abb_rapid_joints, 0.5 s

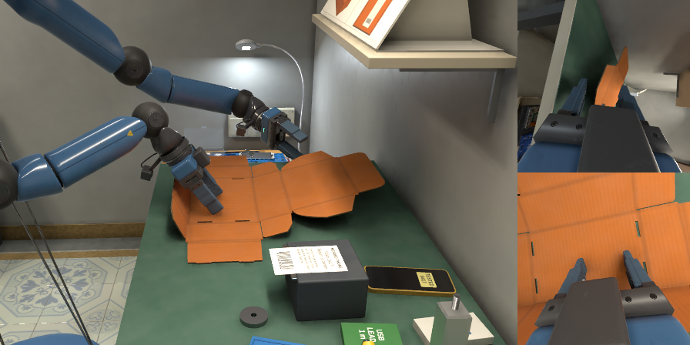R joints -33 8 100 -18 -78 31, 543 4 20, 58 1 -82, 1 -100 0, 70. L joints 17 42 32 77 -63 -24, 758 224 56, 63 -71 -32, 0 -40 91, 60. Torso joints 651. Base. Camera 562 -1061 542, 7 92 -40, 100 -7 1
T_ROB_R: MoveAbsJ [-33.0,7.9,99.8,-18.3,-77.6,31.4], vmax, fine, tool0;
T_ROB_R: g_MoveTo 70.1;
T_ROB_L: MoveAbsJ [17.2,42.1,31.6,77.2,-62.6,-24.3], vmax, fine, tool0;
T_ROB_L: g_MoveTo 60.0;
Set_torso [650.8];
Set_base [0.0,0.0,0.0];

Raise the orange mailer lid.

T_ROB_R: MoveAbsJ [-32.6,8.0,98.1,-17.5,-76.9,31.4], vmax, fine, tool0;
T_ROB_R: g_MoveTo 70.0;
T_ROB_L: MoveAbsJ [10.5,38.1,37.4,76.7,-56.7,-20.8], vmax, fine, tool0;
Set_base [-0.1,0.0,0.0];
